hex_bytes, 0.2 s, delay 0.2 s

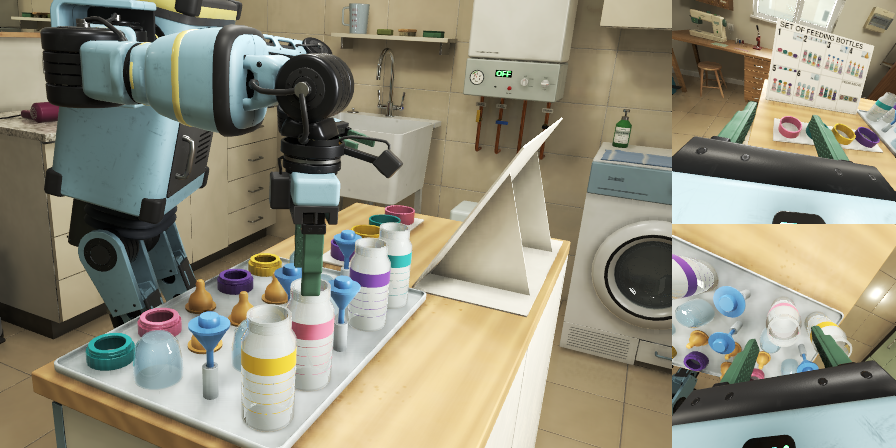R -22 267 649, -2 100 -1, 15 -1 -99, 74. L 72 254 1417, 84 18 -51, -52 1 -85, 74. Base. Camera 416, 1 31 95, 100 -5 0

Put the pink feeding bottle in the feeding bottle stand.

8037FD91480080080053C80080080080080080053C800800800
